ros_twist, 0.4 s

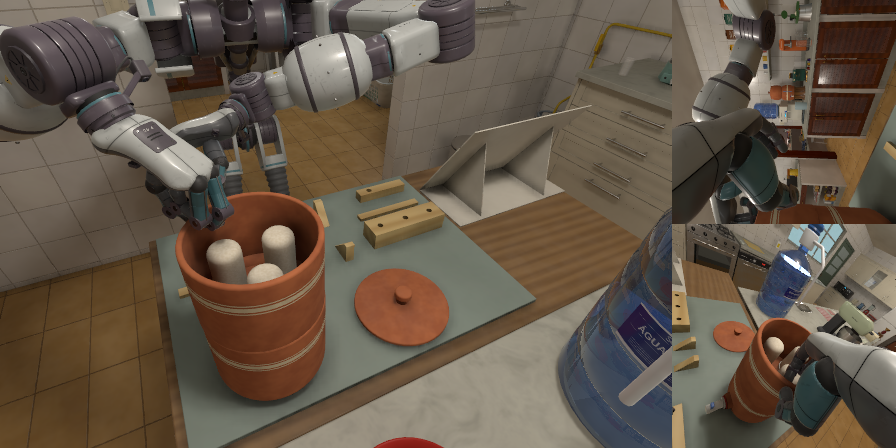R 786 -188 299, 1 0 -100, 71 70 0, 0, tips 24 46 133, 27 73 136, 9 55 80. L 623 -193 262, 86 -20 -48, 5 95 -30, 58, tips 21 -19 153, 30 -97 154, 5 -98 155. Base. Camera 1247 -149 656, -71 28 -64, 35 94 2

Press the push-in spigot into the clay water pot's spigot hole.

right_twist: {linear: {x: -0.002, y: -0.001, z: 0.082}, angular: {x: 0.00, y: 0.00, z: 0.00}}
right_gripper: {position: 0.012}
right_thumb: {thumb_x: 0.000, thumb_y: -0.025, thumb_z: 0.000}
right_index: {index_x: -0.003, index_y: 0.022, index_z: 0.001}
right_middle: {middle_x: 0.000, middle_y: -0.003, middle_z: 0.024}
left_twist: {linear: {x: 0.006, y: 0.013, z: 0.170}, angular: {x: -0.36, y: 0.51, z: -0.31}}
left_gripper: {position: 0.059}
left_thumb: {thumb_x: 0.000, thumb_y: 0.000, thumb_z: 0.000}
left_index: {index_x: 0.000, index_y: 0.000, index_z: 0.000}
left_middle: {middle_x: 0.000, middle_y: 0.000, middle_z: 0.000}
cmd_vel: {linear: {x: 0.000, y: 0.000}, angular: {z: 0.000}}
